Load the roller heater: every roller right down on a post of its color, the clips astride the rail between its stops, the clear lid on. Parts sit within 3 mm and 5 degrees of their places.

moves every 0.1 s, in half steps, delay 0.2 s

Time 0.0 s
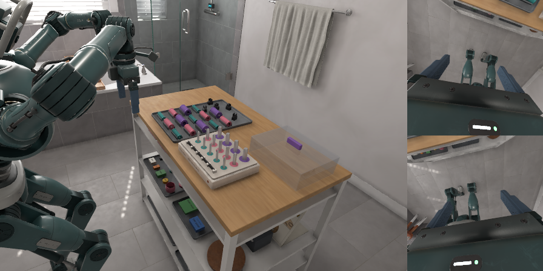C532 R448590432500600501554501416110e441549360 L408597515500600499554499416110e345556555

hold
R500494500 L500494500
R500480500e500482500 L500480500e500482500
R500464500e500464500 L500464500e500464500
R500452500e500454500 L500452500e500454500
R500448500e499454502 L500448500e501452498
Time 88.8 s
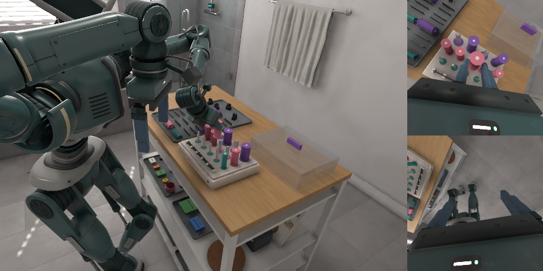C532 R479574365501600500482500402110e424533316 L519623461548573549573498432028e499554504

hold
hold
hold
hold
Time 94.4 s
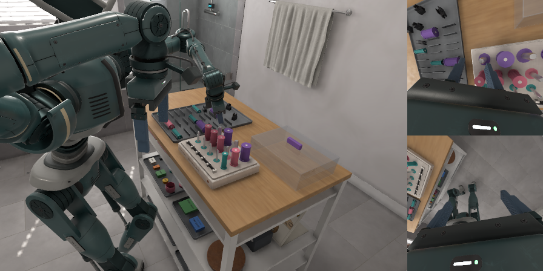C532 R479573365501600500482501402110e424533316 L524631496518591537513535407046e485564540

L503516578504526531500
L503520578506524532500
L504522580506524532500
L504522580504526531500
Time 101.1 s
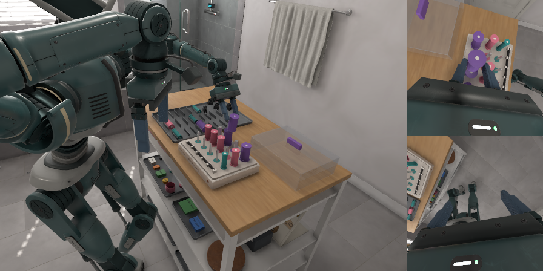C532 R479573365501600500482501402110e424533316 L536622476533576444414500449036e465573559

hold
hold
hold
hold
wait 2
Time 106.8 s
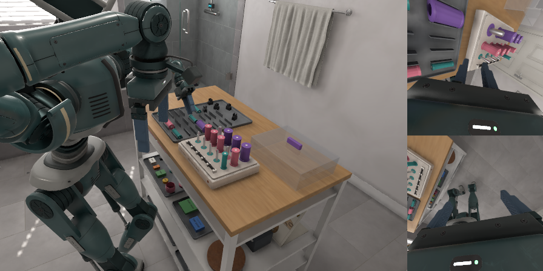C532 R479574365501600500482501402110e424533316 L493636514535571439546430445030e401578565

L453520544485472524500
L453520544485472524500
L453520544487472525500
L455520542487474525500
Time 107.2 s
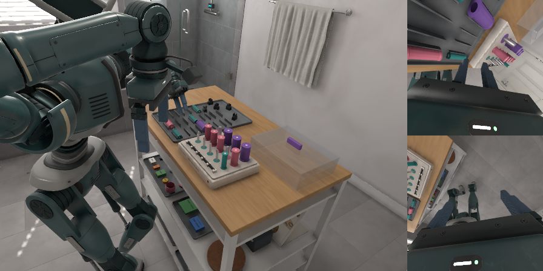C532 R479573365501600500482501402110e424533317 L484639522535571439565435462030e394577562

L453518544487472525500e468494483
L455518545487472525500
L453518544487472525500
L455518542487472525500
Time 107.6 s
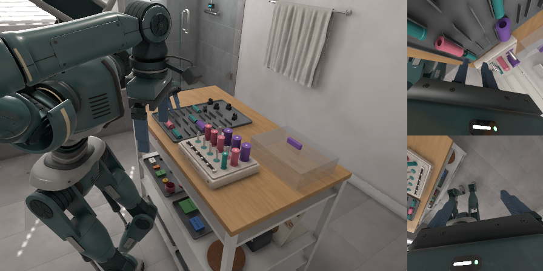C532 R479573365501600500482501402110e424533316 L473644533535571439584447487030e385574558

L456518541487472525500
L459518538487472525500
L463516536487474525500
L468514532487472525500
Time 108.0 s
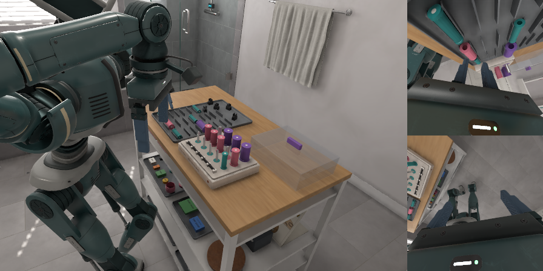C532 R479574365501600500482501402110e424533316 L464647542535571439592461507030e382572556

L471514527487472525500
L476512523487472525500
L481512519488474523500
L484510514489476521500
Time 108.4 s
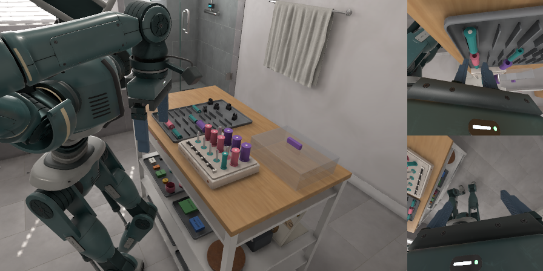C532 R479574365501600500482501402110e424533316 L456651549535571439593483533030e382569556

L489508510490482515500
L494506506494488510500
hold
hold
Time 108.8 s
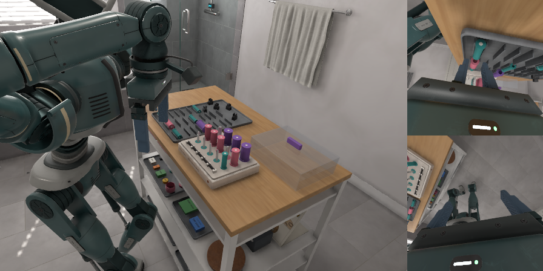C532 R479573365501600500482501402110e424533316 L453653552535571438588498547030e383568556

hold
hold
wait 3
L501510506500498500500
L502522508500496500495
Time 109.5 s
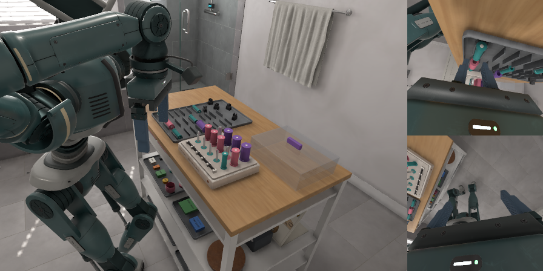C532 R479573365501600500482501402110e424533316 L453653552535571438587500549030e383567556

L503526507
L502526504
L502522501
L500516500
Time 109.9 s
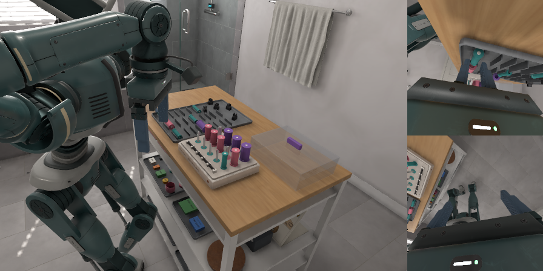C532 R479573365501600500482501402110e424533316 L454658553536571439586500551025e384570557

hold
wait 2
L500504500502500501475
hold
hold
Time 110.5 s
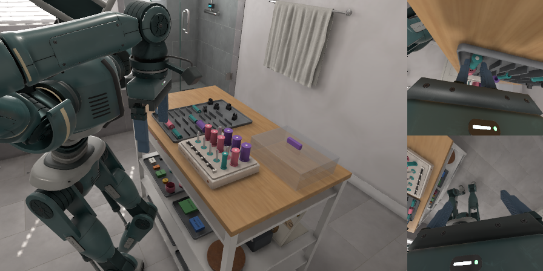C532 R479574365501600500482501402110e424533316 L454660553536570439586500550025e385572558

hold
hold
L498504499
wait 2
L497492501
L498478499
L501460498
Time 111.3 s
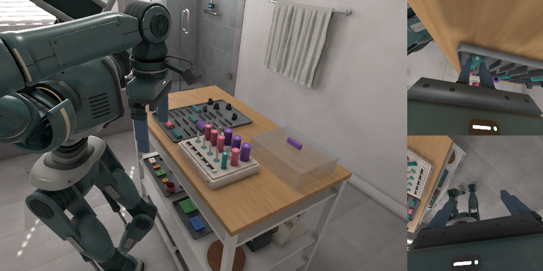C532 R479574365501600500482501402110e424533316 L454660554536571439586499550020e385572558

L501450498499504497500
L502450497504510490500
L505456492507516485500e479492484
L509460486510522480500e481496486
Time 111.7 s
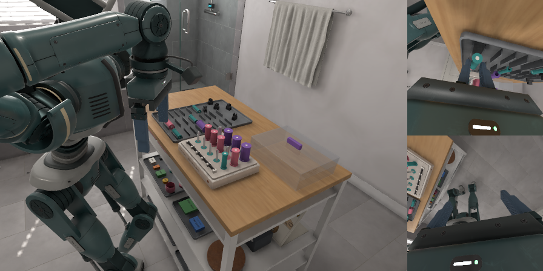C532 R479573365501600500482501402110e424533316 L454652553536571439587499549020e383567556

L512462484512526477500e484500488
L514468478515528476500e488504490
L519470474515528476500e485508490
L521474471513528475500e490508494
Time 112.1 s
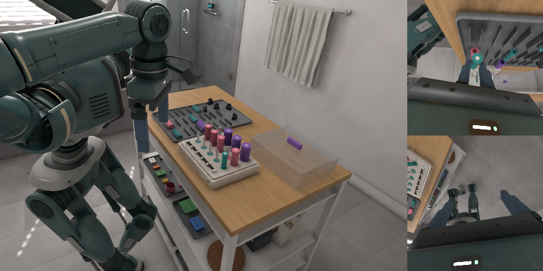C532 R479574365501600500482501402110e424533317 L455643551536571439592483535020e379565553

L524478465513528475500e495508497
L527480460513528475500e498512499
L529480457513528475500e497510501
L529482457512528477500e502516504
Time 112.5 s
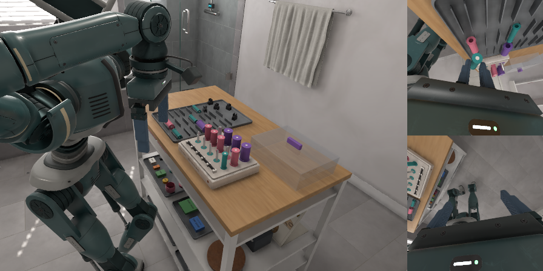C532 R479574365501600500482500402110e424533316 L460638544536571439592464512020e377567552

L529484457512528477500e506514506
L530486455513528475500e507514507
L530484455513528475500e511516509
L530486455513528475500
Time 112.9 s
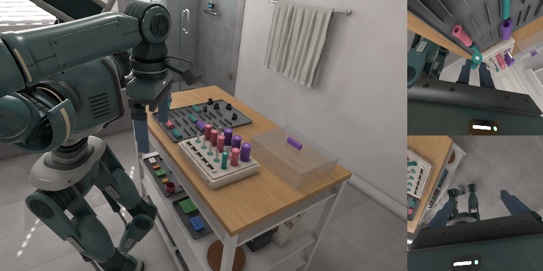C532 R479574365501600500482501402110e424533316 L466634535535571439585448489020e377570552

L530488455513528475500
L530490455513526475500
L530490455515526476500
L530490455515528476500
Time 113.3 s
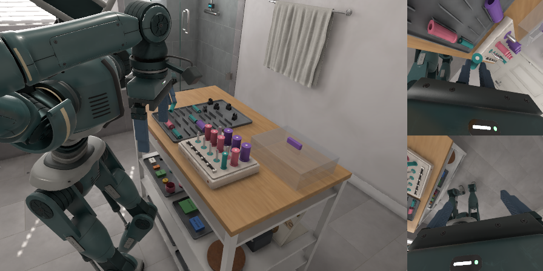C532 R479573365501600500482500402110e424533316 L473631525536571439569436466020e380573555

L530490455513528475500
L530492455513528475500
L529492457513528475500
L530492455513528475500
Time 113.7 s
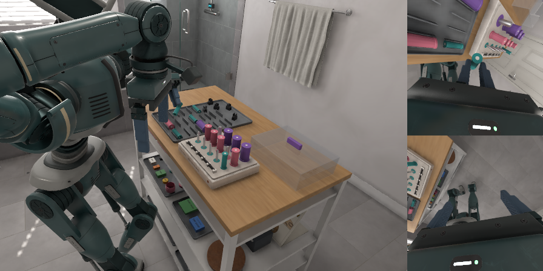C532 R479574365501600500482501402110e424533316 L479629515536571439547430446020e387575559

L530492455513528475500
L530494455514528478500
L530494455515526476500
L530494455513526475500e556506516
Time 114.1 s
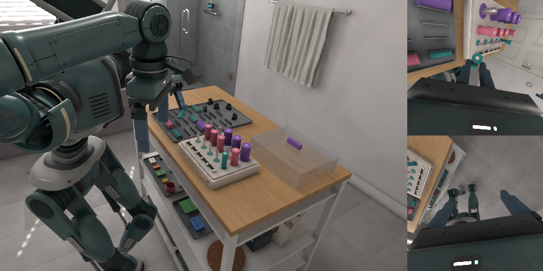C532 R479573365501600500482501402110e424533316 L487627504536571439518431430020e399576565

L529494457513528475500e557506515
L529494457513528475500e564504512
L530494455513528475500
L530496455515528476500
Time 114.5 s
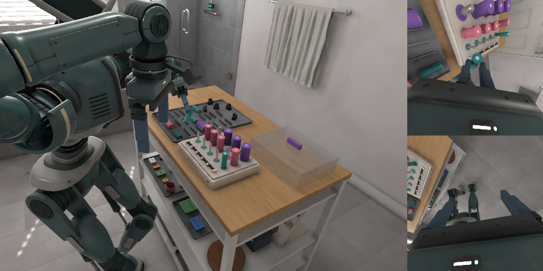C532 R479573365501600500482501402110e424533316 L493625494536571439490438422020e412577568

L530494455515528476500
L530494455512528477500
L530496455512528477500
L529496457513526475500
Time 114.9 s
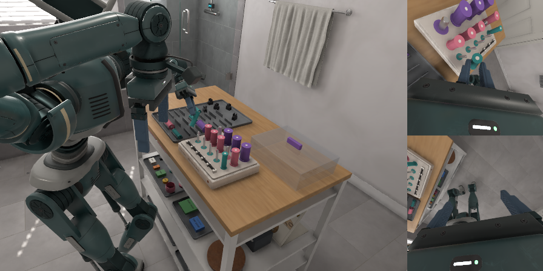C532 R479573365501600500482501402110e424533317 L499625486536571439466449421020e424577569

L527496460513526475500
L525496464515528476500
L522496469515528476500
L519496474513528475500
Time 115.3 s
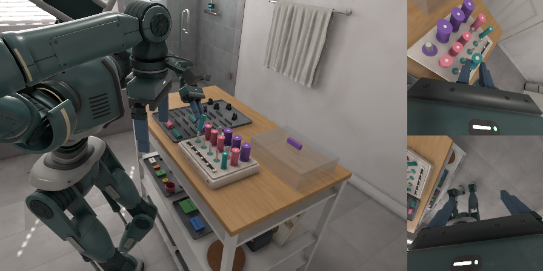C532 R479573365501600500482500402110e424533317 L506624475536571439440467427020e442576567

L515496476513528475500
L512496481513526475500
L511498486513524480500
L508498491510518485500
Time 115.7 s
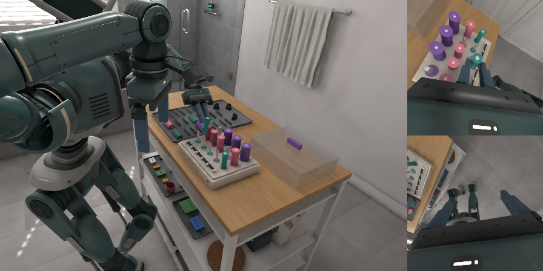C532 R479573365501600500482500402110e424533317 L510623469536571439421487439020e450576565

L503500495506512490500
L499500497503506495500
hold
hold
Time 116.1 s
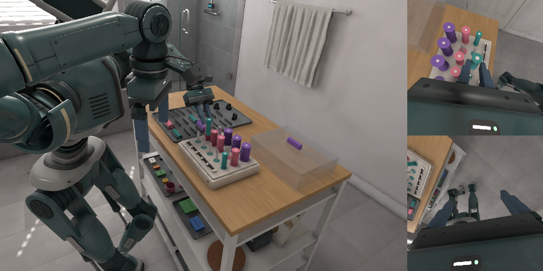C532 R479574365501600500482501402110e424533317 L511623468536571439414499449020e452576565

hold
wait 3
L511510483498502499500
L519522470e546498484
L517526473e539498482
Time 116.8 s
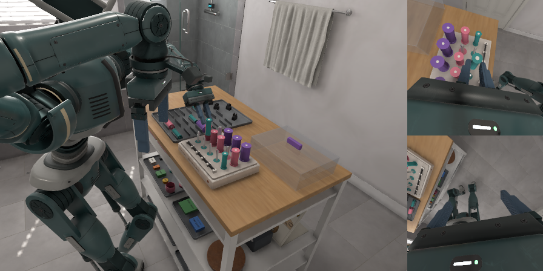C532 R479573365501600500482501402110e424533317 L511623467536571439414500449020e452576565

L509522486e520500491
L502524497
L500528500
L500538500
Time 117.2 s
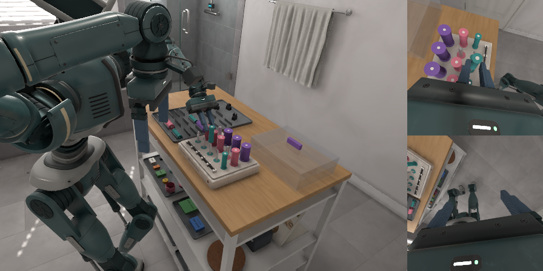C532 R479573365501600500482501402110e424533316 L514628462535570438413500450020e459576562

L498548499499500502500
L500548500
L500540500
L498528499
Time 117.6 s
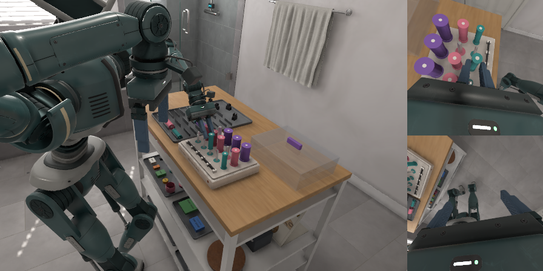C532 R479574365501600500482501402110e424533316 L514637462535570438414499450020e461578561

L500516500
hold
L500502500
hold
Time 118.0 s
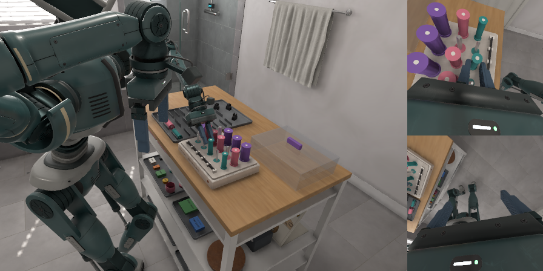C532 R479573365501600500482501402110e424533316 L514642462535570438414499450020e462580560

hold
L500500500500500500510
L500500500500500500509
hold
hold
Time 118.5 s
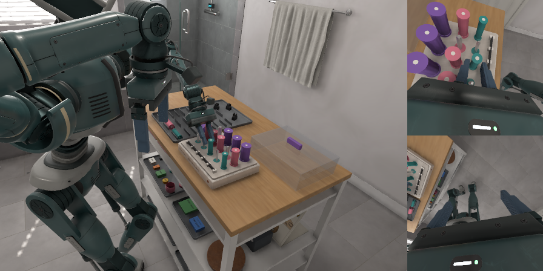C532 R479573365501600500482501402110e424533316 L514642462535570438414499450030e462580560

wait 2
L500486500
L500472500
L501460503
L501454510502500501500
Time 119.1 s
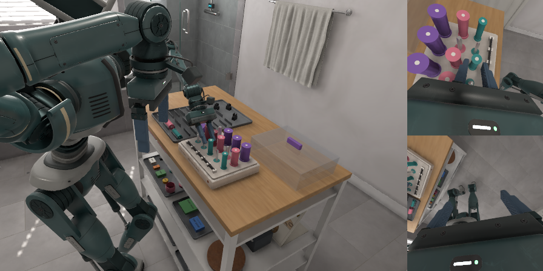C532 R479574365501600500482501402110e424533316 L514640462535570438414499450029e462579560

L497460531510500504500
L496472554516500508516
L494484577520500513500
L492496592527500517500
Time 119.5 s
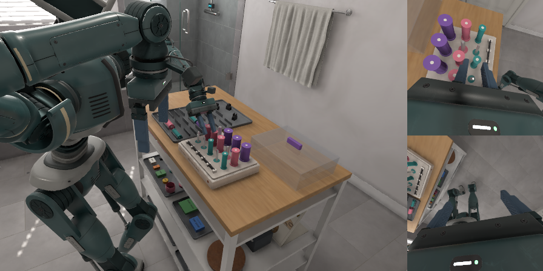C532 R479574365501600500482501402110e424533316 L514632467534574442414500450030e458577562

L491506601533500519500
L491516601535502520500
L493526602535500520500
L492536603535500520500
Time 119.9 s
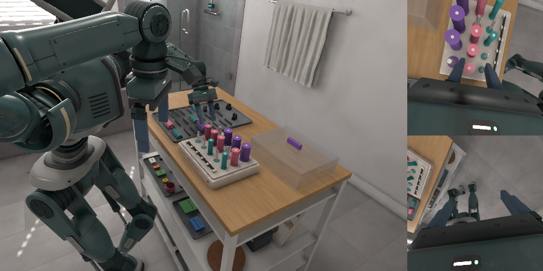C532 R479573365501600500482501402110e424533316 L512631487524588458413499450045e450575565

L492546603537500521500
L491552601535500520500
L492556596532500517500
L492554587526500514500
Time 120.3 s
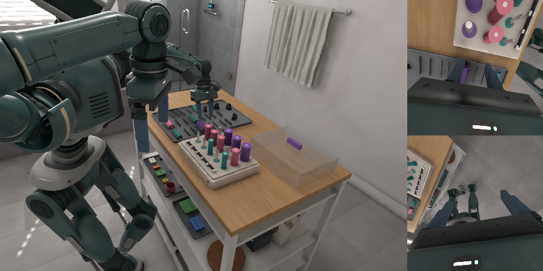C532 R479573365501600500482501402110e424533316 L510640508510598482413499450045e447576566

L495548565520500510500
L496538540513500506500
L498522518
hold
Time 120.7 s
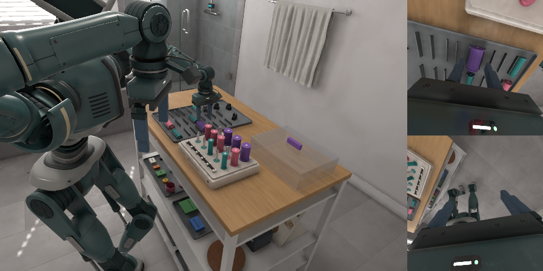C532 R479573365501600500482501402110e424533316 L508651526500600499413499450045e448577566

hold
hold
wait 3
L498512496
L498526492501500498495
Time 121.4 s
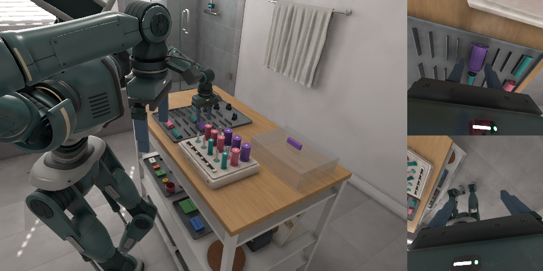C532 R479573365501600500482501402110e424533316 L508652526500600500413500450045e448577566

L498532492
L498528496
L498520499
L500514500
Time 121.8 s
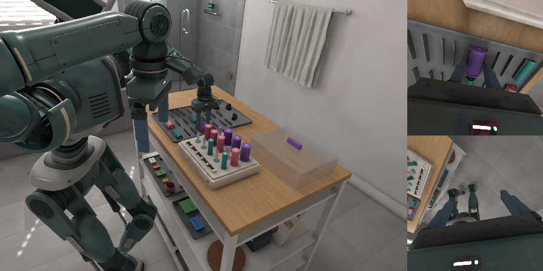C532 R479574365501600500482501402110e424533316 L508657525500600500413501450040e450577565

L500508500
hold
hold
L500504500500500500460
hold
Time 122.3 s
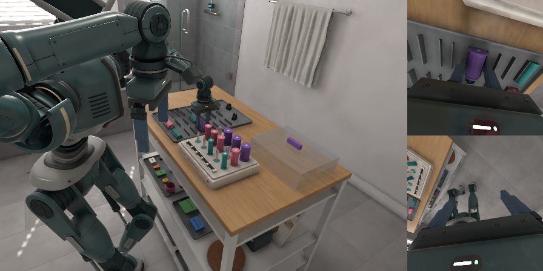C532 R479573365501600500482501402110e424533316 L508660525501600500413501450040e450578565

hold
hold
hold
hold
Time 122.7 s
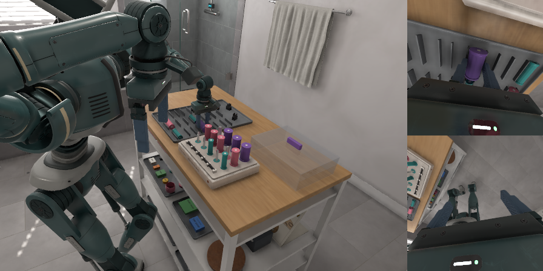C532 R479574365501600500482501402110e424533316 L508660525500600500413500450036e450578565

L502492501
L502480501
L500466500
L498462499500496500500
L500474500500476500500
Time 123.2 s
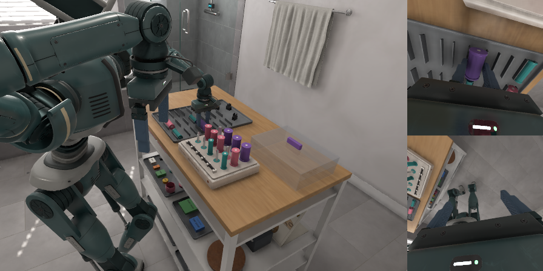C532 R479574365501600500482501402110e424533316 L508657525501600500413501450036e450578565

L500490500500452500500
L500498500500424500500
L500500500498400499500
L500500500499390497500
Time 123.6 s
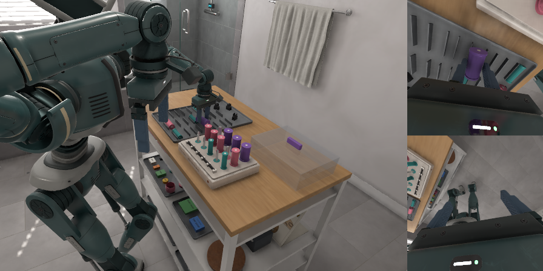C532 R479573365501600500482501402110e424533316 L508652525500600500428501430036e448577566

L500500500499388497500
L500500500500388500500
L500500500500388500500
L500500500499388497500
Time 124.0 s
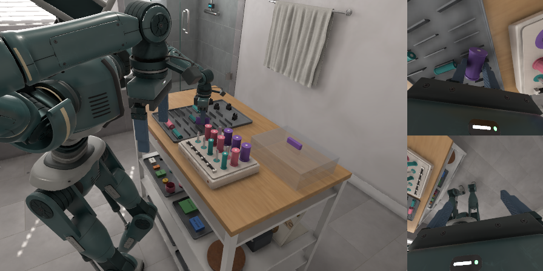C532 R479573365501600500482501402110e424533316 L508652525501600500501500400036e448577566

L500500500499388497500
L500500500498386499500
L500500500498388499500
L500500500501388498500
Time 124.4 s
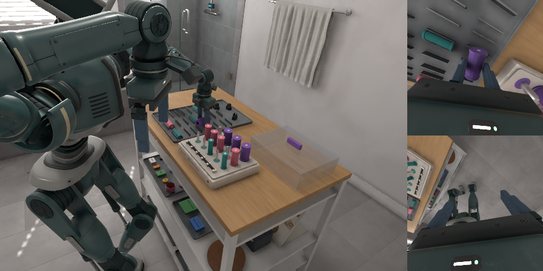C532 R479573365501600500482501402110e424533316 L508652525501600500575500434036e448577566

L500500500501390498500
L501500498498402499500
L500500500498416499500
L500498500501438498500
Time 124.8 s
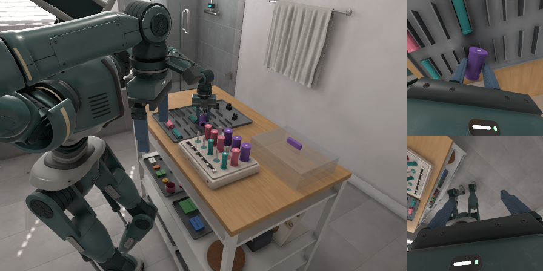C532 R479573365501600500482501402110e424533316 L508653525500600500599500510036e448577566

L500502500501460498500
L500520500500480500500
Re502500501 L500536500e512500496
L500534500
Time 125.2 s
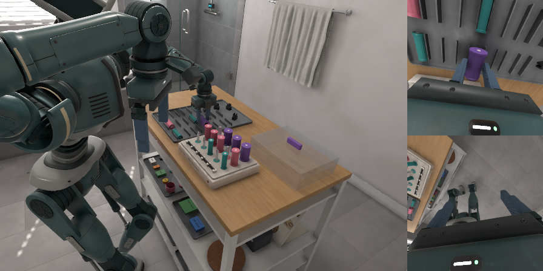C532 R479573365501600500482501402110e424533316 L508653525501600500587499549036e448578566

L502520501
L497514501
hold
L500504500
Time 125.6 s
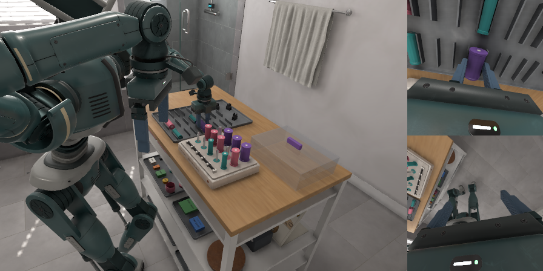C532 R479573365501600500482501402110e424533316 L508659525500600500587499550036e450578565

hold
hold
L500504500500500500510
hold
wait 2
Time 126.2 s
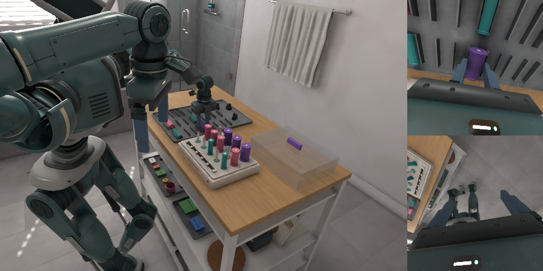C532 R479574365501600500482501402110e424533316 L508660525501600500587499550038e450578565

hold
hold
L498492499
L497480498496500500500
L500472500486500491500
